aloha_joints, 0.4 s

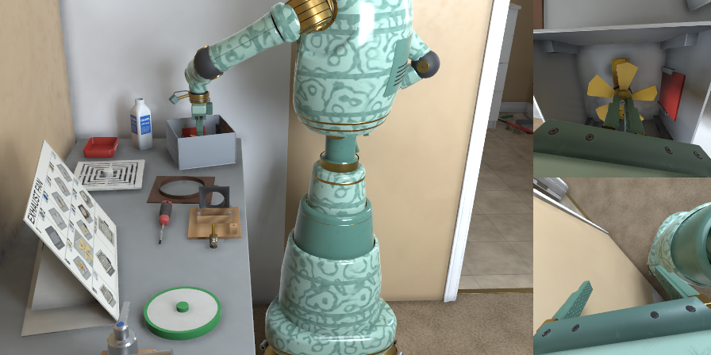R joints -49 1 -2 123 134 108 151, 12 -276 799, -29 -20 -93, -1 98 -21, 110. L joints 62 16 -91 68 89 -84 -69, 475 89 859, 1 -1 -100, 50 -86 1, 10. Torso joints 450. Base. Camera -557 1741 1579, 39 -82 -41, -90 -43 2
[1.088, 0.276, -1.589, 1.183, 1.559, -1.458, -1.208, 0.09, -0.858, 0.018, -0.038, 2.146, 2.330, 1.880, 2.643, 1.00, 0.450, 0.000, 0.000, 0.000]

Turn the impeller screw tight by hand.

[1.081, 0.279, -1.578, 1.191, 1.552, -1.463, -2.087, 0.08, -0.859, 0.018, -0.037, 2.146, 2.332, 1.878, 2.643, 1.00, 0.450, 0.000, 0.000, 0.000]
